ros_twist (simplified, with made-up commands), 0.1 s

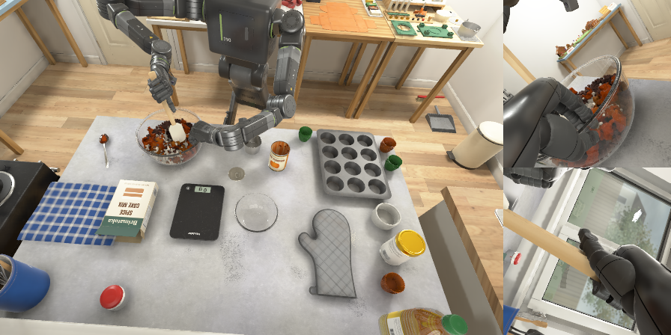R 574 -104 295, 95 -21 -23, 24 97 10, 0, tips 65 98 76, 23 43 57, 5 44 53, -13 42 47, -29 39 44. L 497 20 103, -11 -40 -91, 23 88 -42, 0, tips 15 -38 124, 21 -54 125, 4 -49 124, -12 -48 122, -27 -49 108. Base. Camera 1067 416 865, -55 -17 -82, -35 94 4

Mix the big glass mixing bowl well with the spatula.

right_twist: {linear: {x: 0.028, y: 0.056, z: -0.170}, angular: {x: 0.25, y: -0.10, z: 0.01}}
right_gripper: {position: 0.000}
right_thumb: {thumb_x: 0.000, thumb_y: 0.000, thumb_z: 0.000}
right_index: {index_x: 0.000, index_y: 0.000, index_z: 0.000}
right_middle: {middle_x: 0.000, middle_y: 0.000, middle_z: 0.000}
right_ring: {ring_x: 0.000, ring_y: 0.000, ring_z: 0.000}
right_little: {little_x: 0.000, little_y: 0.000, little_z: 0.000}
left_twist: {linear: {x: 0.001, y: -0.007, z: 0.000}, angular: {x: 0.00, y: 0.00, z: 0.00}}
left_gripper: {position: 0.000}
left_thumb: {thumb_x: 0.000, thumb_y: 0.000, thumb_z: 0.000}
left_index: {index_x: 0.000, index_y: 0.000, index_z: 0.000}
left_middle: {middle_x: 0.006, middle_y: -0.009, middle_z: -0.001}
left_ring: {ring_x: 0.000, ring_y: 0.000, ring_z: 0.000}
left_little: {little_x: -0.013, little_y: 0.000, little_z: -0.001}
cmd_vel: {linear: {x: 0.000, y: 0.000}, angular: {z: 0.00}}
